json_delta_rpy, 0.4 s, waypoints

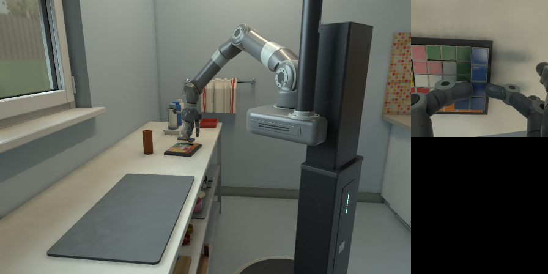R 743 -65 52, 16 5 -99, 49 -87 3, 16, tips 0 -22 158, 30 94 176, 0 18 160, -30 94 176. Camera -468 965 479, 69 -67 -26, -70 -72 -1

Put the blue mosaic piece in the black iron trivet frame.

{"arm": {"position": {"x": 0.9, "y": -1.5, "z": -10.2}, "rotation": {"roll": 0.0, "pitch": 0.2, "yaw": 0.1}, "grip": 0.01, "thumb": {"thumb_x": 0.0, "thumb_y": 8.2, "thumb_z": -5.0}, "index": {"index_x": 0.0, "index_y": -0.2, "index_z": 0.1}, "middle": {"middle_x": 0.0, "middle_y": -14.7, "middle_z": -7.9}, "ring": {"ring_x": 0.0, "ring_y": 0.0, "ring_z": -0.1}}}
